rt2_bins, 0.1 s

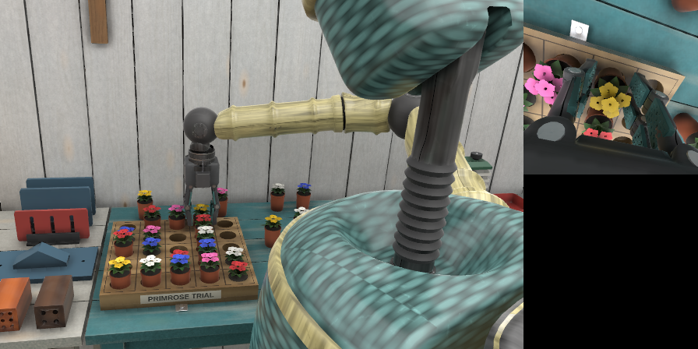R 786 -185 914, 0 0 -100, -43 -90 0, 46. Base. Camera -198 382 1475, 74 -56 -37, -59 -81 5

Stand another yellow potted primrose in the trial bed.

0 128 128 128 128 128 128 134 128 128 128
